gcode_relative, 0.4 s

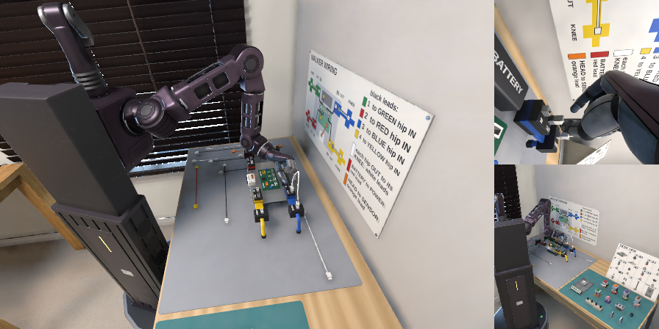R 160 -546 131, -63 -37 -68, 22 -93 30, 7, tips 13 25 105, 13 53 106, 6 36 62, -8 34 56, -18 33 49. Base. Camera -435 -604 646, 76 26 -60, 27 -96 -8

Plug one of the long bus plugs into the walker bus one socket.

G91 G1 X0.3 Y-0.1 Z40.2 A0.0 B0.0 C0.0 S6.7
